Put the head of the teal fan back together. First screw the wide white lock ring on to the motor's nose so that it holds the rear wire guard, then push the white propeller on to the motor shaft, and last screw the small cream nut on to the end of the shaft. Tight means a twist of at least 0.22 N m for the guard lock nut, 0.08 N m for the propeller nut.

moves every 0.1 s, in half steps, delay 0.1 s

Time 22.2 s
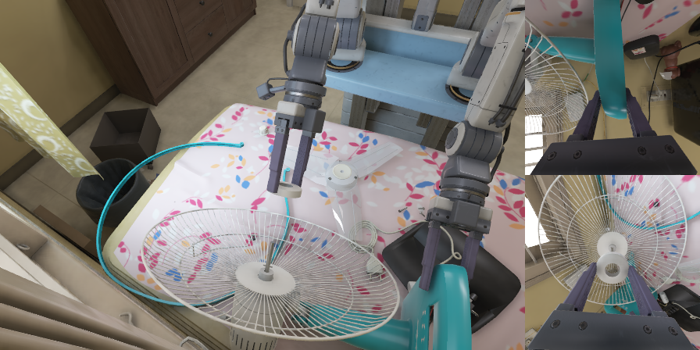C553 R497614325473570433558567546057e535547435 L555632284466540415593502464039e602552381

hold
R492518485
R485536468
R478554448
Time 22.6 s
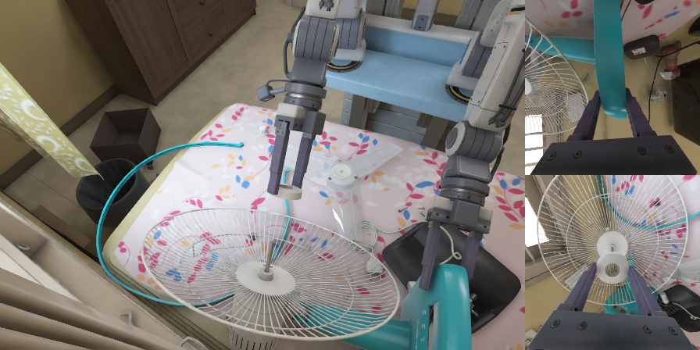C553 R496617323474570433558567547057e534548432 L555632284466540415593502464039e602552381

R475562439499500501500
R474564438
R475562442
R478554448
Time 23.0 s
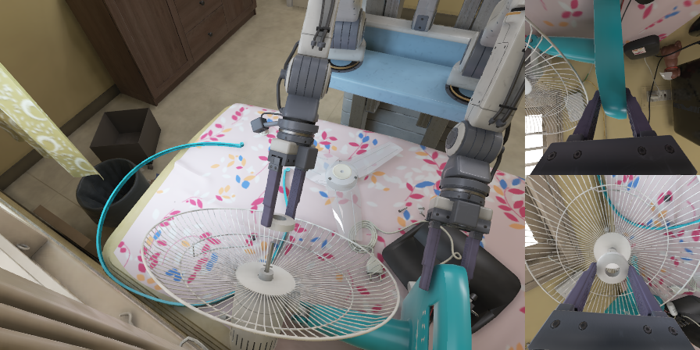C553 R492627313473570433558567547057e530556420 L555632284466540415593502464039e602552381

R481546455
R484540461
R487536464
R485536465
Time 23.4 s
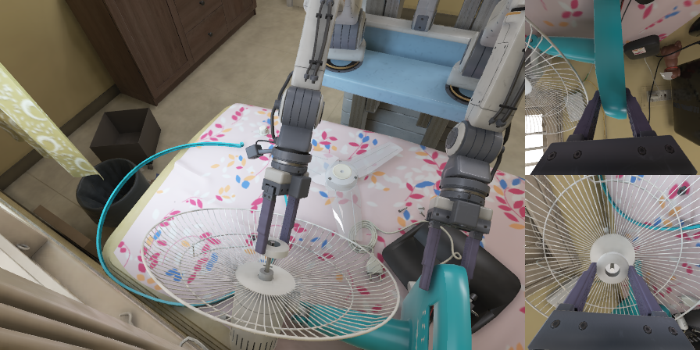C553 R489635305473569433558567546057e527563412 L555632284466540415593502463039e602552381

R486534467
R489528472
R491522478
R493518483
